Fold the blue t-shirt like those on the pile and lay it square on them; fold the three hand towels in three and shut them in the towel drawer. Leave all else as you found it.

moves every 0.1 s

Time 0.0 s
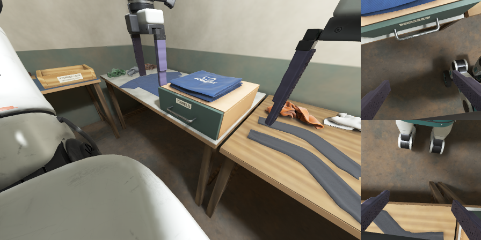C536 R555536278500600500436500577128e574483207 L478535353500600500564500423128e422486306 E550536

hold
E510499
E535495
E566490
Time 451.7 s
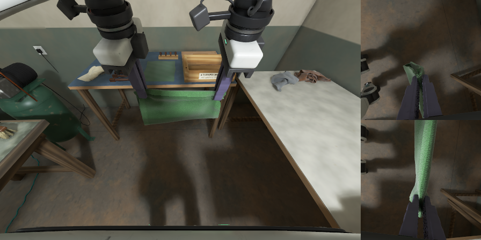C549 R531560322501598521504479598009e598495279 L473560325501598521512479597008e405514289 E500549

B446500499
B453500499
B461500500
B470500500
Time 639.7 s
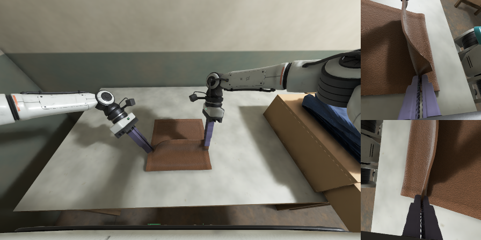C549 R531621314492586449498551586003e581531297 L470623308558571460501450414006e391542281 E500549

R499517509494500500500 L499512507494499500500e514514511
R500514507496500499500 L500510506495500499500
R500510505497500499500 L500507503497500500500
L500503501
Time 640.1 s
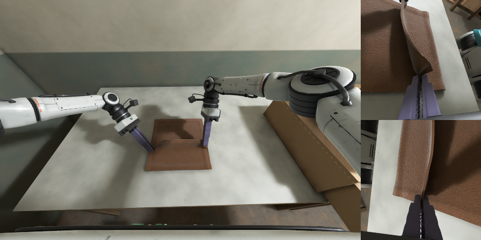C549 R531627318492582443498557582003e573540298 L469627311558567455501443418006e396546284 E500549

hold
L500501500500500500500
L500500500
hold
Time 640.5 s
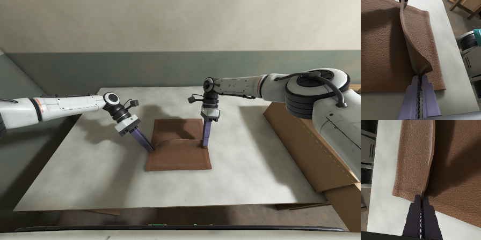C549 R531627318493582443498557582003e572541298 L469627311558567454501443418006e396546284 E500549

hold
hold
L500500500499500500500
R500500500500500500510 L500500500499500500503
R500500500500500500506
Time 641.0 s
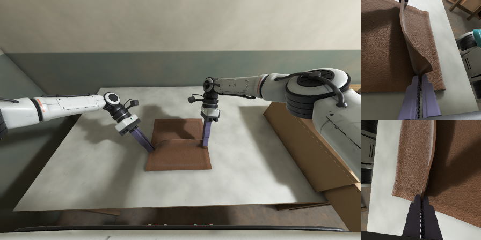C549 R531627318493582443498557582003e573540298 L469627311558567454502442418006e397547284 E500549

hold
hold
hold
R500501500499500500497
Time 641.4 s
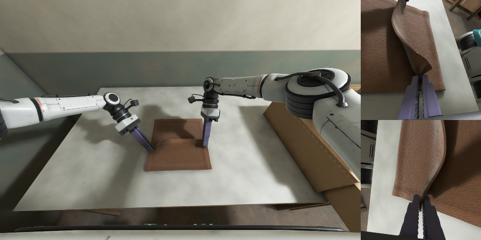C549 R531627318493582443499557582004e573540298 L469627311558567454501442418007e397547284 E500549

hold
R500500500500500500505
R500499499500500500511 L500500500500500500507
hold
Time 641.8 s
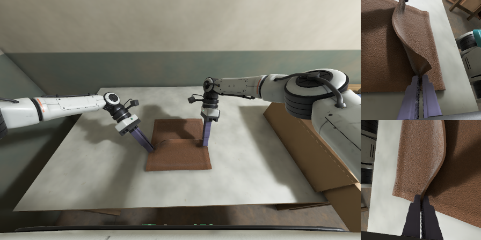C549 R531627318493582443499557582004e572541298 L469627311558567454501442418007e397547284 E500549

R500500500
hold
R500500500500500500507 L500500500500500500508
hold
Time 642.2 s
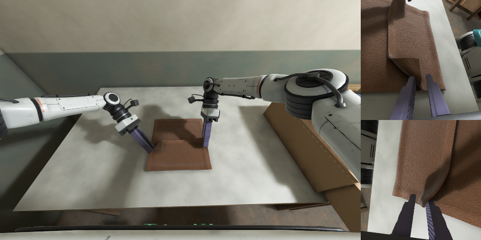C549 R531627318492581442499558582022e572541298 L469627311558567454502442418022e397547284 E500549

hold
hold
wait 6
R500496505502500500500 L495497504502500501503
R500492510505500500504 L491494509503501501506
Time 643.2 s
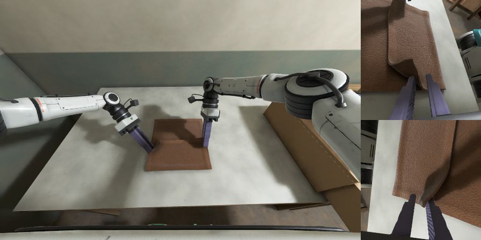C549 R531626318493582443499557582022e572540298 L469626311558568455502443418022e396546284 E500549

R500488514507500501500 L490490513504502502500
R500486518508500500507e502482499 L491487517506502503506
R500485520509500499500 L494486521508503506500
R498486519509499499500 L497487521509504508500
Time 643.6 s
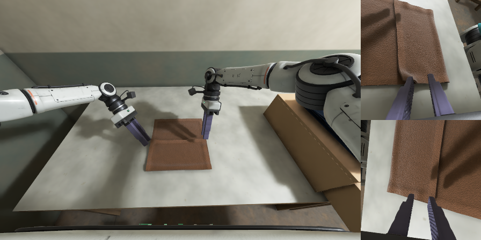C549 R531620326493588454499546589029e574533298 L465621319553575459502451413029e397541285 E500549

R498488519509499499500 L499487522509504509500e511480508
R498489519509499499503 L500488523509504509503e513481508
R499492515507499499500 L500490519508503507500e511485507
R499495510505500499500 L500493513505502505500
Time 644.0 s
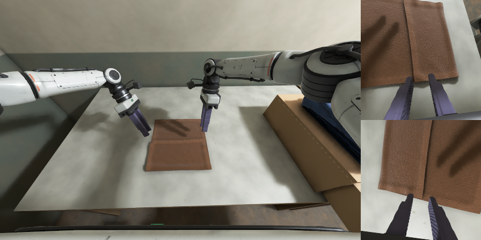C549 R530616333495593465498535594032e573528298 L465617327542584466502462407032e402535289 E500549

R499497506 L500496508503501503500
hold
hold
hold
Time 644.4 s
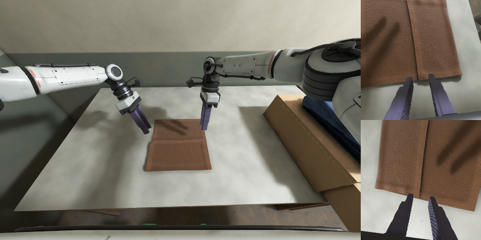C549 R530616335495594467498532595032e573528298 L465616330538587469502466406032e403533289 E500549

R499501505502500500500 L501500506502501502500
R499501511504500499500 L503501514505501505500
R499501517507499499500 L506501522507502508500
R499502522509499499503 L506502527509503511503
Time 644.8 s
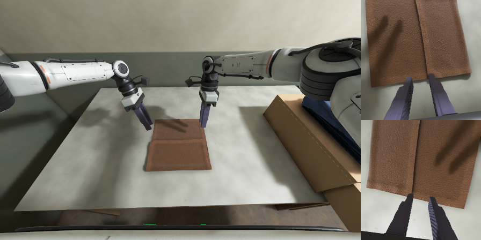C549 R529616341496597475498525597032e571527298 L466616338529593475502474404032e408532292 E500549

R498503524509500499500 L507504529510503512500e529492511
R498504524509500499500 L506505529510502511500e530493511
R498506525509500498500 L505505529509502510500e529495508
R498508526509500499500 L505507529509501510500
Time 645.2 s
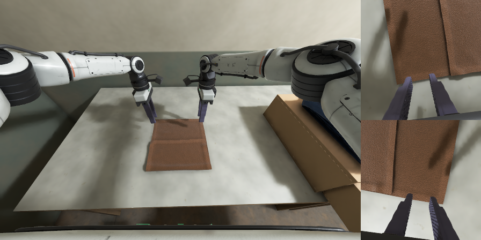C549 R528618352499599488498512599035e567528299 L469618350512599488502488401035e422529297 E500549

R498512526509500499500 L505512529509501509500
R498516526508500499500 L504517527508501508500
R498520518506499499500 L502521519506500506500
R499522509505500500500 L501523509505500504500
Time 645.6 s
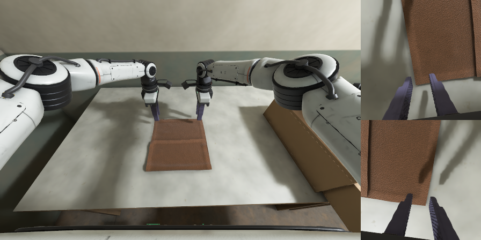C549 R528626361500600498498502600035e562534299 L470626360502600498502498400035e434534299 E500549

R500520503503500500500e503513500 L501520503e501506500
R500516501 L501516501501500501500
R500509501 L500509501
L500503500
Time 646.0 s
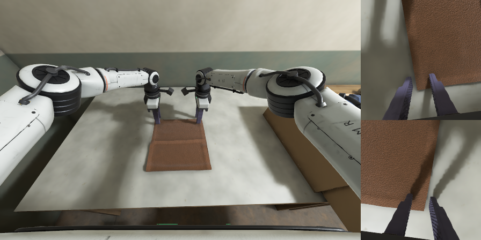C549 R528632361500600500498500600035e562540299 L471632360500600499502499400035e436539299 E500549

hold
hold
R500502500 L500502500
R500504499 L500504500
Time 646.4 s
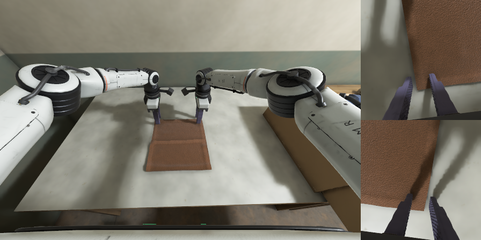C549 R528633361500600500498500600035e562540299 L470633360500600500502500400035e436539299 E500549

R500505499 L500505499
R500505500 L500505499
R500505500 L500506500
R500505500 L500505500
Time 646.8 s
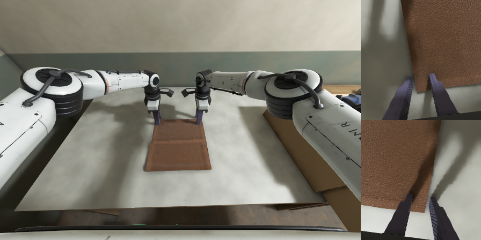C549 R528634361500600500498500600035e562541299 L471634361500600500502500400035e436540299 E500549

hold
hold
R500504499500500500497 L500504499500500500496
R500504498 L500504498500500500492
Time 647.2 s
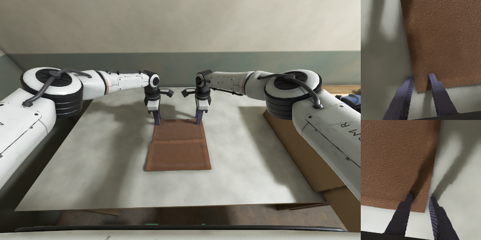C549 R528634361500600500498500600035e561542299 L471634360500600500502500400034e436540299 E500549

R500504497500500500492 L500504497
R500504497500500500490 L500504498500500500494
R500505498 L500504498500500500500
R500505498500500500494 L500504499500500500495
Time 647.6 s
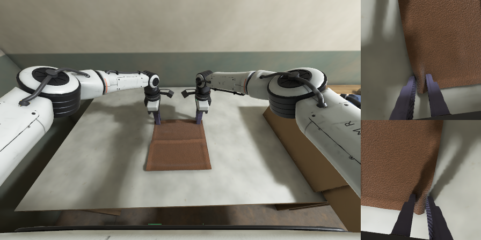C549 R528634360500600500498500600018e563541299 L471634359500600500502500400017e435540300 E500549

R500504498 L500504498
R500504498500500500496 L499504498500500500496
L499504497
R500505498500500500496 L499504498500500500496
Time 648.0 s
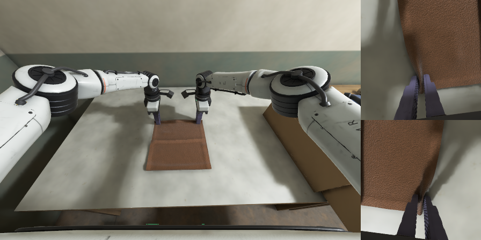C549 R528634359500600500498500600009e564540299 L471634358500600500502500400008e434539299 E500549

R500504497 L499504497
R500505497500500500497 L500504498500500500497
R500505496 L500504497
L499504497
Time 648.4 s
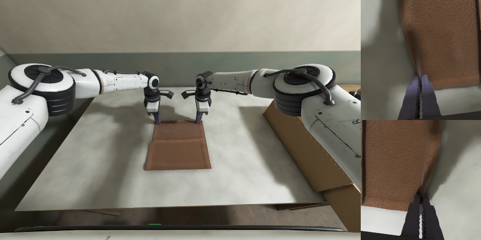C549 R528634359500600501498499600006e565539299 L471634358500600500502500400005e433538299 E500549

R500504496 L499504496
hold
R501505497499500500490 L499504497499500500490
hold
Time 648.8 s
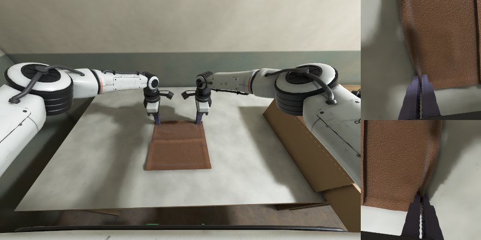C549 R528634358500600501498499600005e566539299 L471634357500600500502500400005e432538299 E500549

hold
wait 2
R501500498501500500500 L500499498501500501500
R501494498502500500500 L500494498502500501500
R501487498503500500500 L499487499504500500500
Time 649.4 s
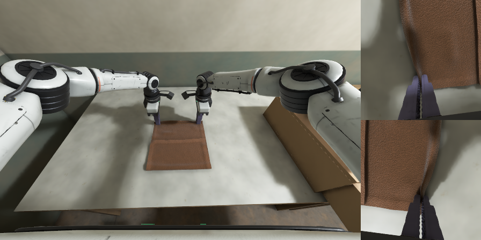C549 R528633357500600502498498600005e568536299 L471633356499600502502502400005e431536299 E500549

R501481498504500500500 L500481499505500500500
R500479498505500500500 L500478497504500500500
R500480497504500500500 L500479496504500500500
R500480494504501500500 L500480494504500500500
